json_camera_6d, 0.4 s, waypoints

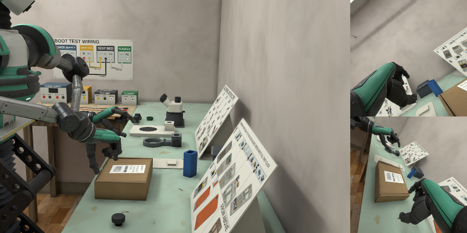R -197 133 1048, 11 90 42, 58 -40 71, 40, tips 15 9 124, 15 84 125, 6 44 75, -10 40 66, -21 39 60. L -178 41 1376, 83 55 0, -54 81 25, 32, tips 15 -15 124, 15 -79 125, 6 -43 74, -10 -41 66, -22 -39 59. Base. Camera 1285, 2 -98 -22
{"right": {"position": [-0.197, 0.133, 1.048], "rotation": [-0.809, -0.162, 0.565, 0.578, -0.397, 0.713], "gripper": 0.040, "thumb": [0.015, 0.009, 0.124], "index": [0.015, 0.084, 0.125], "middle": [0.006, 0.044, 0.075], "ring": [-0.010, 0.040, 0.066], "little": [-0.021, 0.039, 0.060]}, "left": {"position": [-0.178, 0.041, 1.376], "rotation": [-0.135, 0.208, -0.969, -0.536, 0.807, 0.248], "gripper": 0.032, "thumb": [0.015, -0.015, 0.124], "index": [0.015, -0.079, 0.125], "middle": [0.006, -0.043, 0.074], "ring": [-0.010, -0.041, 0.066], "little": [-0.022, -0.039, 0.059]}, "base": [0.000, 0.000, 0.000]}

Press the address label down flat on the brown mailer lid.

{"done": true}
